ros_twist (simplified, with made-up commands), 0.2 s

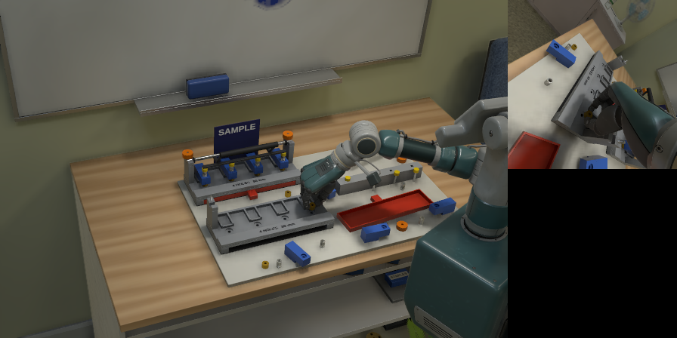R 543 -139 61, 20 -8 -98, 38 93 0, 4, tips 15 33 124, 16 59 126, 6 44 63, -10 42 56, -22 42 51. Camera -320 953 1197, 56 -57 -60, -69 -72 4

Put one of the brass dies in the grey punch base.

twist: {linear: {x: -0.003, y: 0.005, z: -0.026}, angular: {x: 0.00, y: 0.00, z: 0.00}}
gripper: {position: 0.000}
thumb: {thumb_x: 0.000, thumb_y: 0.000, thumb_z: 0.000}
index: {index_x: 0.000, index_y: 0.000, index_z: 0.000}
middle: {middle_x: 0.000, middle_y: 0.000, middle_z: 0.000}
ring: {ring_x: 0.000, ring_y: 0.000, ring_z: 0.000}
little: {little_x: 0.000, little_y: 0.000, little_z: 0.000}
